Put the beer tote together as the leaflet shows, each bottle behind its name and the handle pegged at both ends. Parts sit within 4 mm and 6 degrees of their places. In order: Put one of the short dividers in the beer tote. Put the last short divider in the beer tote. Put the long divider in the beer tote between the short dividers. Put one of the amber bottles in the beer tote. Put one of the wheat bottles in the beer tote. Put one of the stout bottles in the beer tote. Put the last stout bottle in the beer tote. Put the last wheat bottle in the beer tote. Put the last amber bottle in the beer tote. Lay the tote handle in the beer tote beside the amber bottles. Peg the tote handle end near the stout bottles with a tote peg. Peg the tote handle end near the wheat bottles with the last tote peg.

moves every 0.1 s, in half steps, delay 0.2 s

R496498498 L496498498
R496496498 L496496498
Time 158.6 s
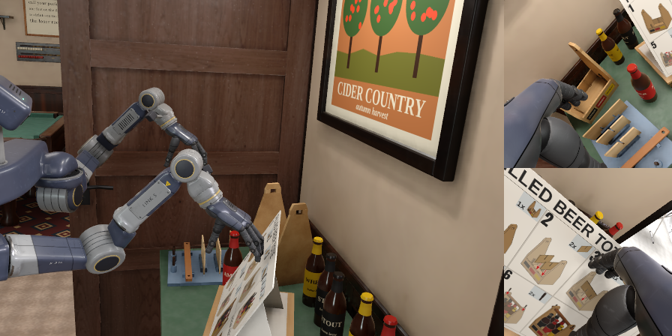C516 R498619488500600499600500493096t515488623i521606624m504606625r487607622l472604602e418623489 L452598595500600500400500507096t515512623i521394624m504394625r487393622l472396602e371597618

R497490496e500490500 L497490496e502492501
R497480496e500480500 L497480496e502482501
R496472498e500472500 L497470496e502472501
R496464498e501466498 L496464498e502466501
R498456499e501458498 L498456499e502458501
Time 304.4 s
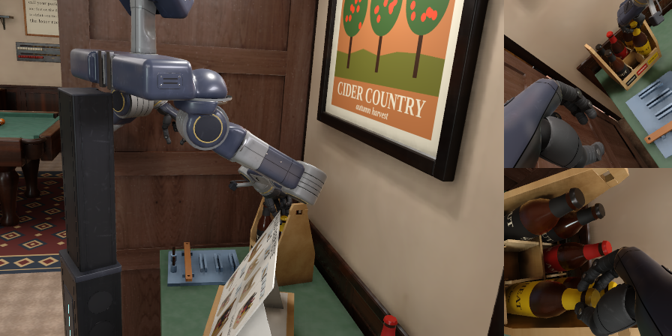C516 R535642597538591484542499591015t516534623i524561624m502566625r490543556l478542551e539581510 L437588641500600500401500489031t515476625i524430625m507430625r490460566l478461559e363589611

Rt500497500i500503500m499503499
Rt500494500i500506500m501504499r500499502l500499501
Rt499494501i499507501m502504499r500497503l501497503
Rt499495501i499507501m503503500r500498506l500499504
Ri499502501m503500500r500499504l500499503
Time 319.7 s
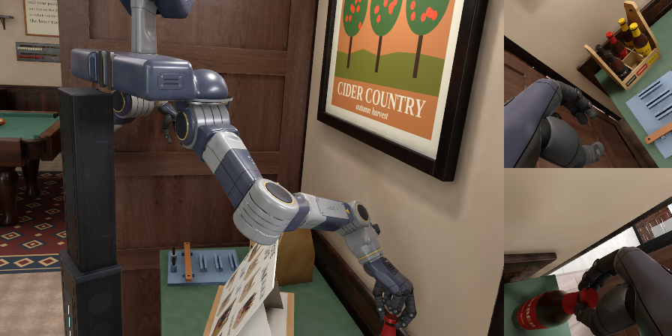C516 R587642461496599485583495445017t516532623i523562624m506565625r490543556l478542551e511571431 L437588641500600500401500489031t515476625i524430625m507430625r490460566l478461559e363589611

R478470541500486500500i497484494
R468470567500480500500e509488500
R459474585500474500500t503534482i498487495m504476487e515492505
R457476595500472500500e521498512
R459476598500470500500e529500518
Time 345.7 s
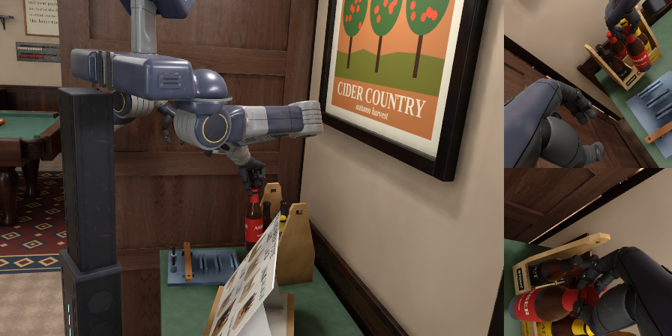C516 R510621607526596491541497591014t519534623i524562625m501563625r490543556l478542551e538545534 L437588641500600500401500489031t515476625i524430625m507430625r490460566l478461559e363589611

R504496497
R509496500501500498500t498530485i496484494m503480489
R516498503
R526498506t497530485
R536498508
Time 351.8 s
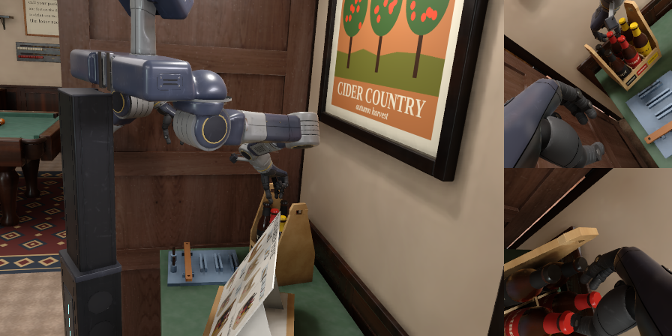C516 R531630621521597493555494583040t515520625i524575626m506575625r490540566l479540559e537553536 L437588641500600500401500489031t515476625i524430625m507430625r490460566l478461559e363589611

R532492535511532510500e474512532
R516496536510530507500e465512536
R502508532509522504500e464516534
R495516520505512503500
R496512509502506501500
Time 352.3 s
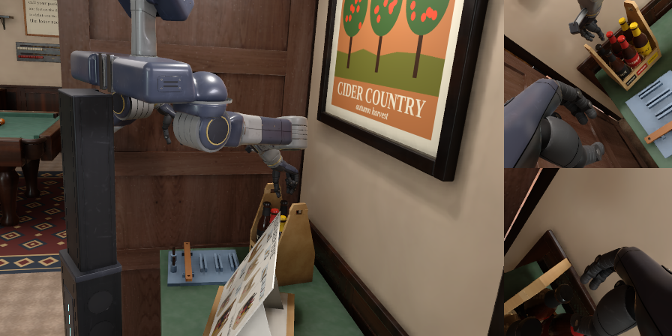C516 R540629633510599497578494562040t515520625i524575626m506575625r490540566l479540559e530557543 L437588641500600500401500489031t515476625i524430625m507430625r490460566l478461559e363589612

hold
hold
hold
R502512496502498501500
R502526496
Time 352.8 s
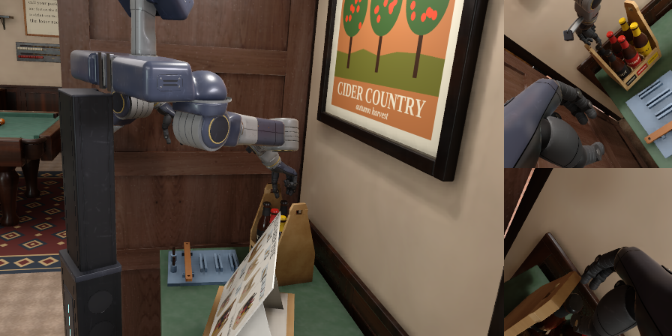C516 R539631637509600498582494557040t515520625i524575626m506575625r490540566l479540559e526559547 L437588641500600500401500489031t515476625i524430625m507430625r490460566l478461559e363589611

R502532496
R502530496
R502526496
R502522496
R500512496
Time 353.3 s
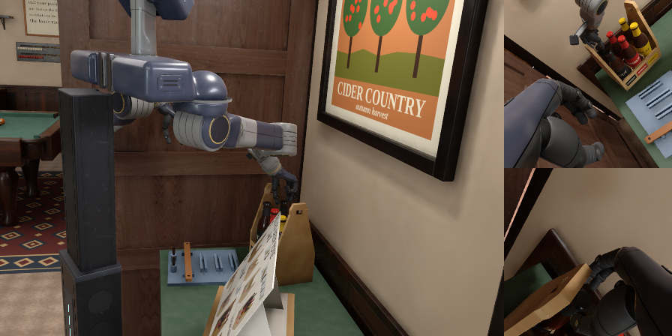C516 R540638637508600499582494558040t515520625i524575626m506575625r490540566l479540559e525563547 L437588641500600500401500489031t515476625i524430625m507430625r490460566l478461559e363589611

R500502496
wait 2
Rt500511500i500491500m500491500
Rt500514500i500487500m500488500
Ri500487500m500487500
Rm500494499
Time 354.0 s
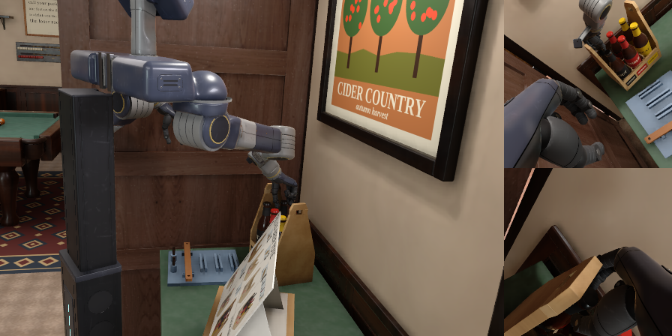C516 R540641637509600499581494558037t515521625i524573626m506573626r490540566l479540559e524565547 L437588641500600500401500489031t515476625i524430625m507430625r490460566l478461559e363589611

Rt501510497i499496499m500496498
Rt503526490i498490496m499489495r500500497l500500498
Rt504534485i497485494m499485493
Rt503530487i498486494r500500497l501500497
Rt502523492i498488496m500487495r500500497
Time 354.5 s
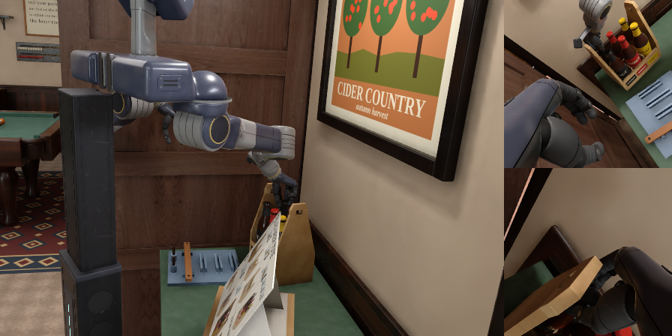C516 R540641637508600499581494558018t515531625i524563626m506565626r490540566l479540559e524565547 L437588641500600500401500489031t515476625i524430625m507430625r490460566l478461559e363589611

Rl501501498
Rr500500497l500500498
Rt502522492i498490497r500500497l500500498
hold
R501496498t502520493m500488495r500501497l500501498
Ri498491497l500501498
hold
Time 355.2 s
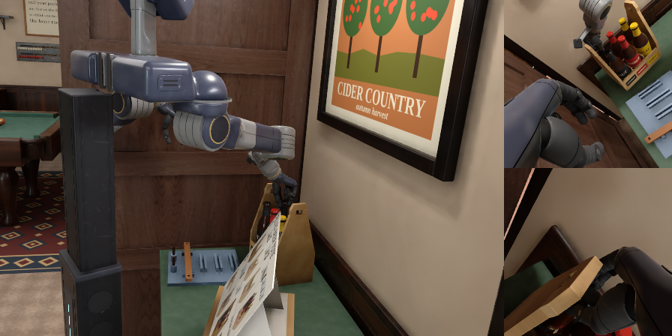C516 R540641637509600499581494558017t515531624i524562625m506565626r490540559l479540553e524565547 L437588641500600500401500489031t515476625i524430625m507430625r490460566l478461559e363589611

Rr500501499l500501499
hold
R500496496
R502494496m499488495r499501499
R504490495
R504488495t502522493i498490497m499487495r500501499
R504488497503500499500t502525491i498488496m499486494
Rt502527489i497487495m499485493
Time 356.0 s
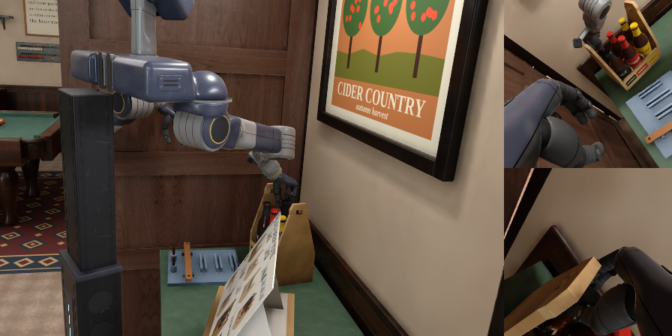C516 R541641637508600499582494558018t515531625i524562625m506565626r490542556l478542551e524565547 L437588641500600500401500489031t515476625i524430625m507430625r490460566l478461559e363589611

Rt502528489
R497490496t502527489
Rt503528489m500484493
Rt503529488i498486495
hold
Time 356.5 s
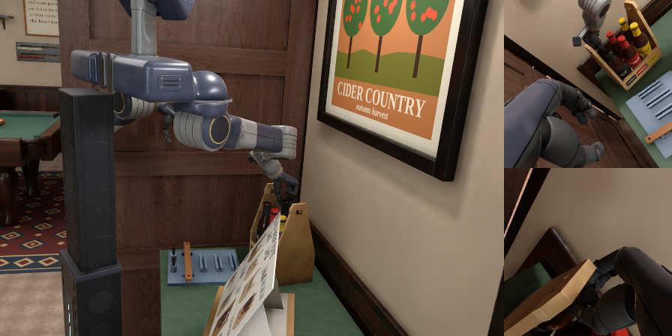C516 R541640637509600500581493558017t515531625i523562625m505565626r490543556l478542551e525564546 L437588641500600500401500489031t515476625i524430625m507430625r490460566l478461559e363589611

hold
R498496495i498487495
Rt503528489
hold
hold
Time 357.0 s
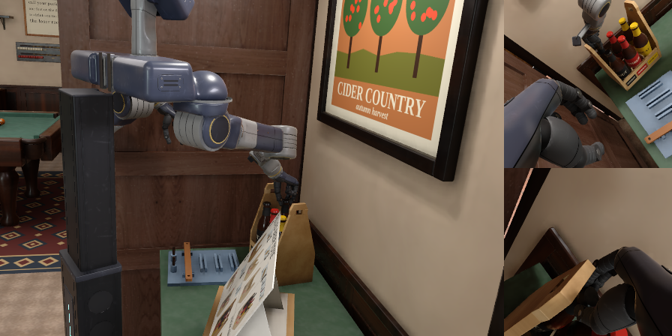C516 R541640637509600500581493558017t515532624i524562625m506565626r490543556l478542551e525564546 L437588641500600500401500489031t515476625i524430625m507430625r490460566l478461559e363589611

R498498495t502527489i497489496m499485493
R498502495t502526490
R497502496
R497498496i498488496
R497496496t503527489
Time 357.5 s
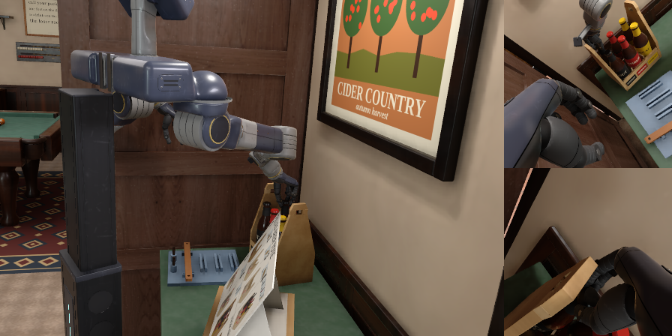C516 R541641636509600500582493558017t515531625i524562625m505565626r490543556l478542551e525565546 L437588641500600500401500489031t515476625i524430625m507430625r490460566l478461559e363589611

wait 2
R500498496t501514496i499493498m500492497
Rt500499500i500499500m500499500
Rt500498500i500501500m500501500
Rt500498500i500503500m500503500
Rt500498500i500504500m500504500
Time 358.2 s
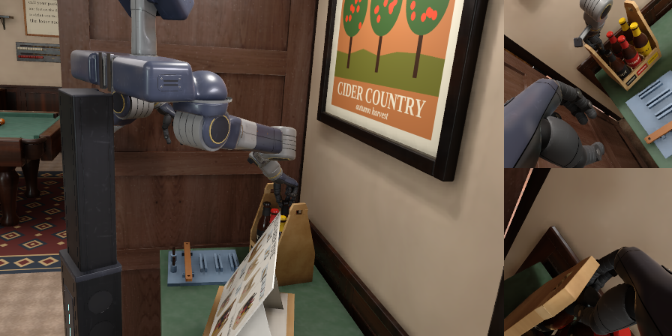C516 R541641637509600500581493558019t515530625i524562626m505565626r490543556l478542551e524565546 L437588641500600500401500489031t515476625i524430625m507430625r490460566l478461559e363589611

Rt500494500i499507500m500506500r500499502l500499501
Ri499506500m501504500r500497503l500500503
Rm501501499r500498506l500499503
Rt500499500i500501500r500499504l501497504
Ri500499500m500499500r500500503l501498505
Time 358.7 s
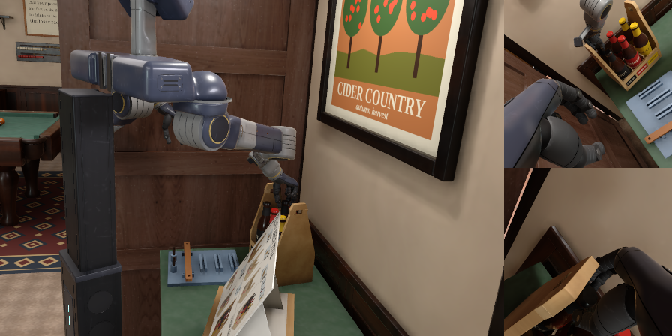C516 R541641636509600500581493558032t515524625i524570626m505571626r490541558l478541552e524565546 L437588641500600500401500489031t515476625i524430625m507430625r490460566l478461559e363589611

Rm500499500r500500502
Rr500500502
Rr500500502l500500502
Rr500500502
Rr500500502
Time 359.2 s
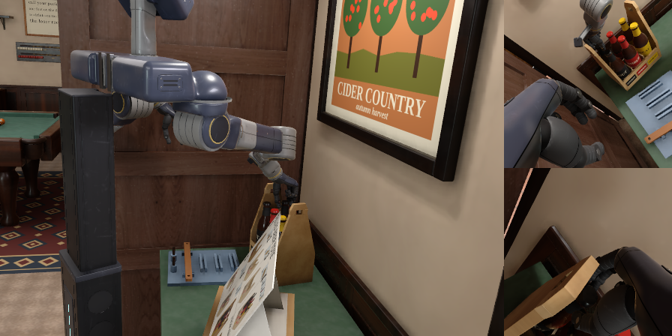C516 R541641636509600500581493558032t515523625i523570626m506570625r490540564l479539559e524565546 L437588641500600500401500489031t515476625i524430625m507430625r490460566l478461559e363589611

R499484497e502490501
R499460497e509474500
R498438495e516464499
R498428490
R498442490
R499472493
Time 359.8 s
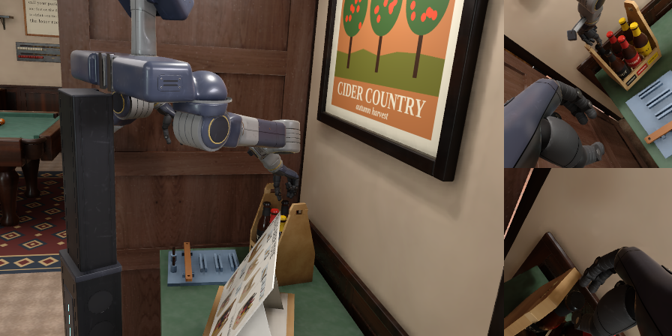C516 R541634636509600500581493558032t515523625i523570626m506570625r490540566l479539560e527560546 L437588641500600500401500489031t515476625i524430625m507430625r490460566l478461559e363589611

hold
hold
hold
hold
Ri500502500
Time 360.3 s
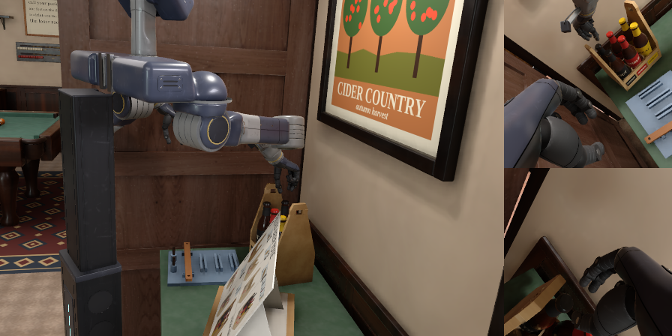C516 R541626636509600500582493557032t515523625i523570626m506570625r490540566l479539560e529556544 L437588641500600500401500489031t515476625i524430625m507430625r490460566l478461559e363589612

Rt500492501i499510502m499492496
Rt500479501i496523501m499481479
R499498497t500470499i494529499m500475460
Rt500473497i494524496m501484458
Ri495513496m501495475
Rt501493498m501498491
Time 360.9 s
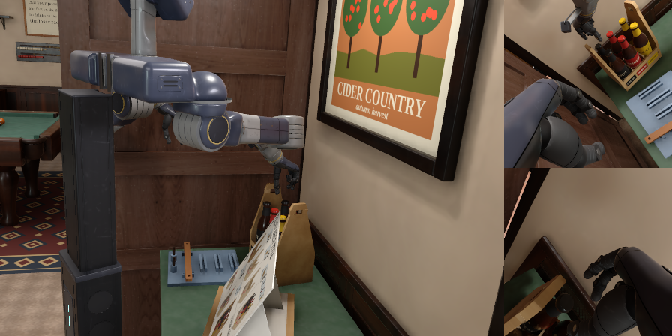C516 R541626636509600500582493557052t514504626i520592627m505550603r490540566l479539560e529556544 L437588641500600500401500489031t515476625i524430625m507430625r490460566l478461559e363589612

Rm500499495
hold
hold
hold
hold
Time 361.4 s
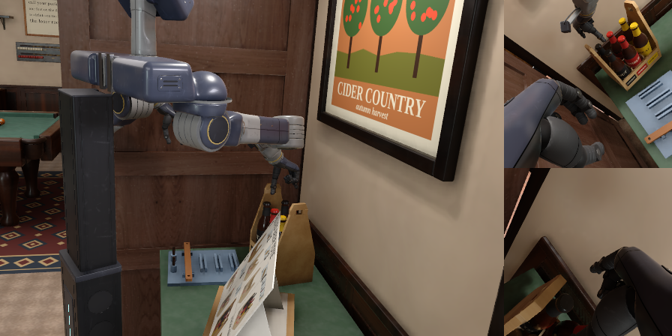C516 R541626636509600500581493558069t515488623i515601625m506543575r490540566l479539560e529556544 L437588641500600500401500489031t515476625i524430625m507430625r490460566l478461559e363589612

hold
R495498493t500502501i500501500
R473502478500502500500t500515501i500492500
R448504461502504501500t500517501i500489500e511494490
R422506454502508501500i500489500
R407506458502510501500t500512500i500489500
R398512464503512504500t500514500i500488500e481508517
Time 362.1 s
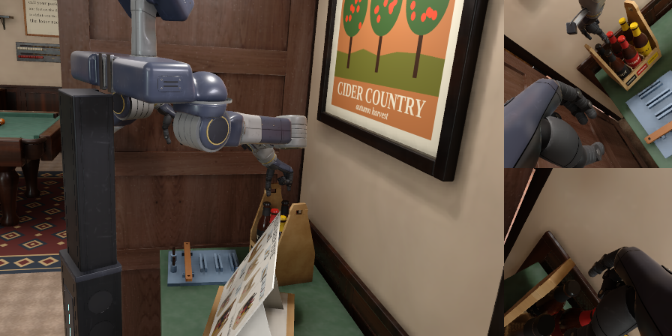C516 R533627630509600501583493556050t515503624i515592625m506543574r490540566l479539560e531556543 L437588641500600500401500489031t515476625i524430625m507430625r490460566l478461559e363589612

R397520466503514504500t500514500i500489500
R401530466504514502500t500511500i500488500
R408540465504514502500t500503500i500495500e461532526
R414550461503514504500t501517497i502481496m500500498r500500498l500501498e457536524
R417558460503514504500t500502500i500497500m500501500r500500501l501500500e454542522
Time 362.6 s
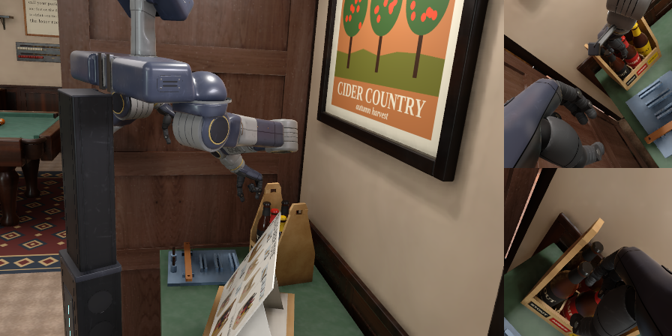C516 R505633621507600503589492545024t515520624i515575626m506543574r490540566l479539560e525560547 L437588641500600500401500489031t515476625i524430625m507430625r490460566l478461559e363589612

R420564464504514502500t500510498i501488498m500501500r500500499l500500499e448548520
R423566467504514502500t499494501i499506501m500500501r500500501l500500501e442550519
R423566467504514502500i499505501m500500501e437548516
R423566467504514502500e432546512
R421564466504514502500e427546509
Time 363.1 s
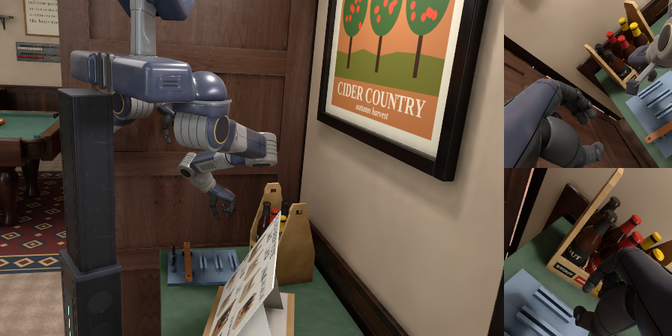C516 R485648613505600506594493534010t515529623i516564624m506544573r490540565l479539559e512572553 L437588641500600500401500489031t515476625i524430625m507430625r490460566l478461559e363589612

R419564465503512504500e424544506
R421564466503512504500e421542502
R427562467504512502500e419538497
R445556476504510502500e432530494
R469546485
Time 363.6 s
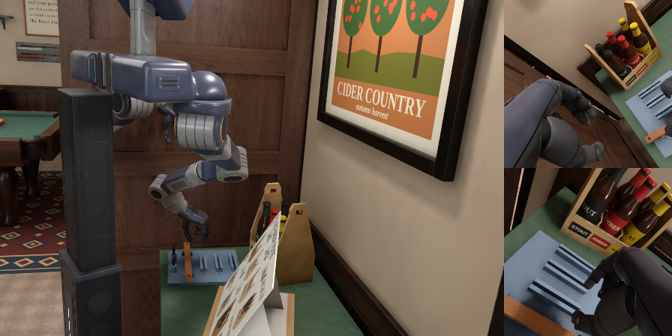C516 R461668604504600508598494520020t515523624i515571626m506544574r490540566l478539560e492584555 L437588641500600500401500489031t515476625i524430625m507430625r490460566l478461559e363589612

R488526492
R497506496
hold
hold
R499498497500502500500
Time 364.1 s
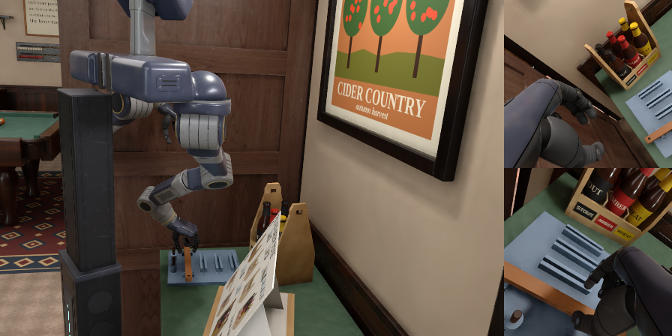C516 R455677602504599509598494516020t515523624i515571626m506544574r490540566l478539560e481589553 L437588641500600500401500489031t515476625i524430625m507430625r490460566l478461559e363589612

hold
R498508499
R501526503
R502538501
R502538501
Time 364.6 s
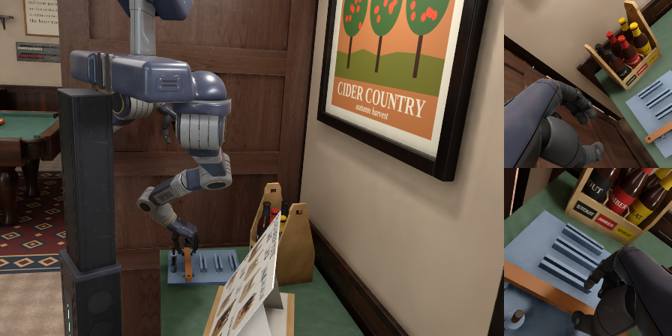C516 R455678602504600509599495516020t515523624i515571626m506544574r490540566l478539560e480590553 L437588641500600500401500489031t515476625i524430625m507430625r490460566l478461559e363589612

R502534501
R502532501
R502524501
R501510498
hold
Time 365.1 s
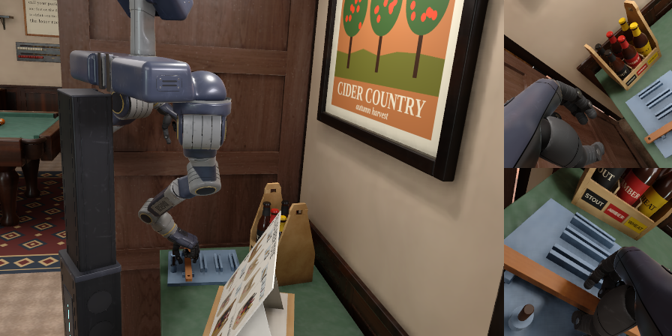C516 R456688603504600509599494516020t515523624i515571626m506544574r490540566l478539560e472593550 L437588641500600500401500489031t515476625i524430625m507430625r490460566l478461559e363589612

hold
hold
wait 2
R500498500
hold
hold
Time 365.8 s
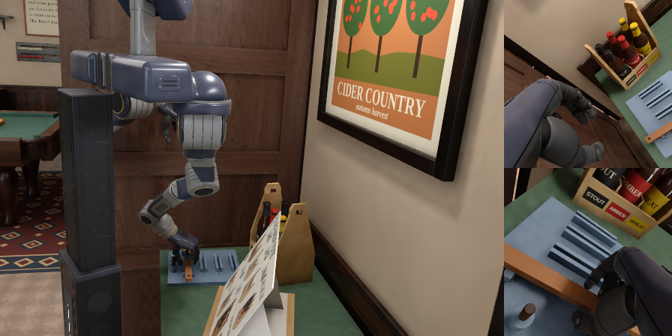C516 R456689603504599509599495516020t515523624i515571626m506544574r490540566l478539560e471594550 L437588641500600500401500489031t515476625i524430625m507430625r490460566l478461559e363589612

hold
Rt500505501i500494500
hold
Rt500505500i500494500
Rt500506500i500493500
Rt500506500i500494500
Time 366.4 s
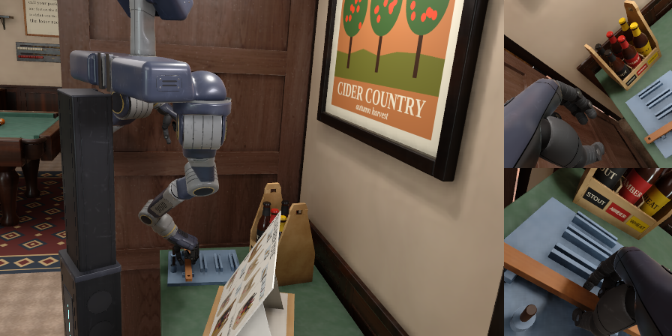C516 R456689603504599509599495516013t515527625i515566626m506544574r490540566l478539560e471594550 L437588641500600500401500489031t515476625i524430625m507430625r490460566l478461559e363589612

Rt500505500
Rt502516495i503482494m500500499r500500499l501500499
R500500496t504532486i507467484m500500497r500500497l501500497
Rt506543476i510457473
Rm500500497r500500497
Rt506544476i510457474m500500497r500500497l500500498
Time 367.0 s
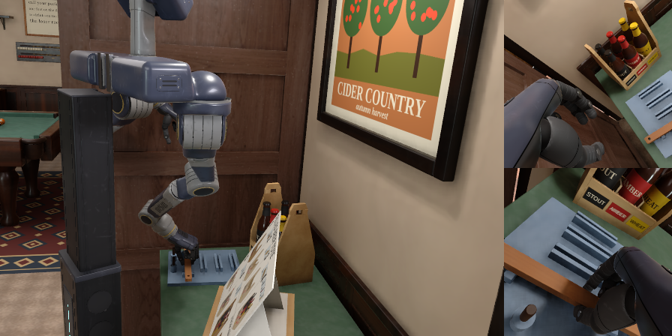C516 R456689603504599509599495516007t515531625i515562626m506544573r490540565l479539559e471594550 L437588641500600500401500489031t515476625i524430625m507430625r490460566l478461559e363589612

Rt506542477i510456473m500500497l500500498
Rm500500497r500500497l500500498
Ri510454472m500500497r500500497l501501498
hold
R501484498m500500497r500501498l500501498
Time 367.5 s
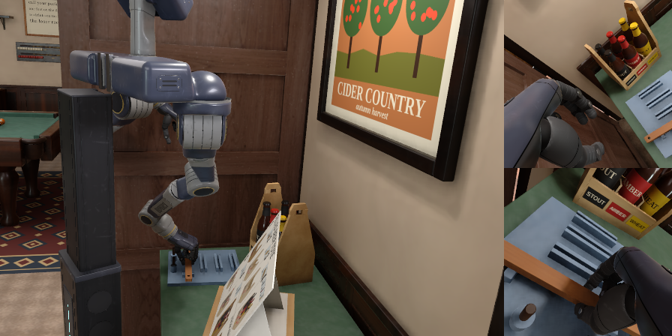C516 R456689603504599509599495516006t515533624i515563626m506544568r491540560l479540555e471594550 L437588641500600500401500489031t515476625i524430625m507430625r490460566l478461559e363589612

R501458498
R506432496t505540478m500500497l500500498e554472522
R520414494m500501498r499501499l500501498e574464522
R536408491e583464516
R550410489e586464506
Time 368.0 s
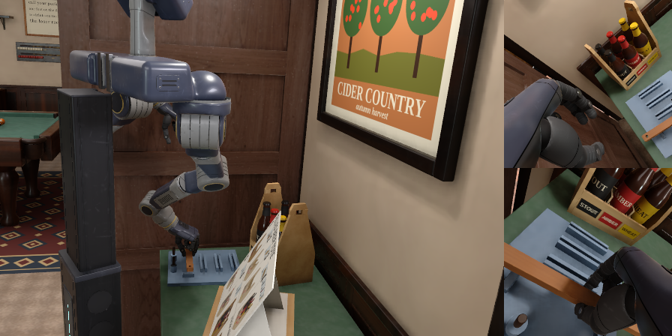C516 R457678603504599509599494516006t515533624i515563626m507544564r491541557l479541552e478591552 L437588641500600500401500489031t515476625i524430625m507430625r490460566l478461559e363589612

R558412490m500500499r500501499e582464500
R562416492e578462495
R563418495501502498500e571460492
R564418500499504497500e562458490
R564418504498504499500e559456488
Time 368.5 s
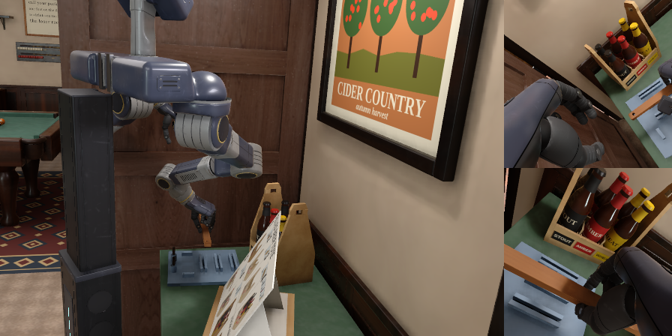C516 R472654601504599510599495516006t515533624i515563626m507545562r490542556l478542551e502581554 L437588641500600500401500489031t515476625i524430625m507430625r490460566l478461559e363589612

R563418508498504499500e553456488
R564418506e552454485
R568420502e552454479
R571428490502496501500e562456463
R576436477502490501500e570458447
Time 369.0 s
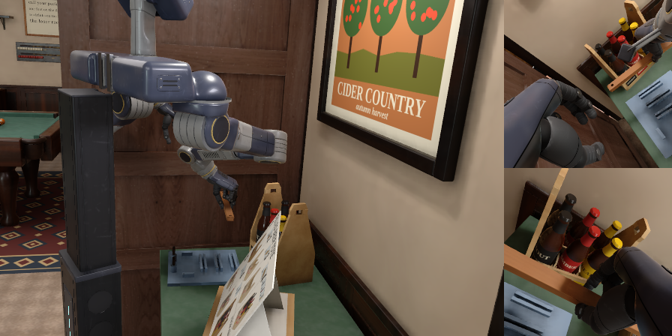C516 R490632603505600508599494513006t515533624i515563626m507545562r490542556l478542551e519569550 L437588641500600500401500489031t515476625i524430625m507430625r490460566l478461559e363589612

R580450459504484502500e579462425
R581466442503478504500e581468401
R579482429503474504500e577470382
R574492425505472503500e567472366
R571498421505472504500e551476353
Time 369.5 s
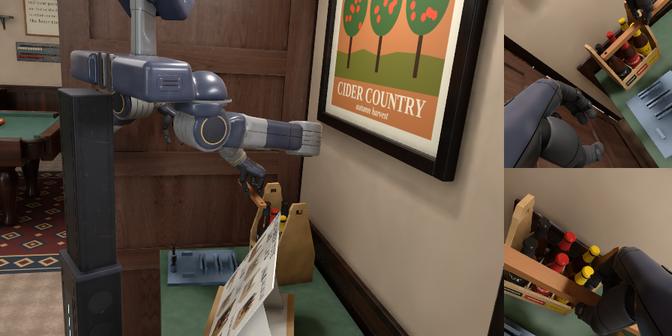C516 R511618593501599511596496527006t515533624i515563626m507545562r490542556l478542551e539558531 L437588641500600500401500489031t515476625i524430625m507430625r490460566l478461559e363589612

R568502419505472504500e536470342
R569506418503474504500e516468343
R567510417503476504500e498466343
R568512419504478502500e482466354
R570516420504482502500e469466367
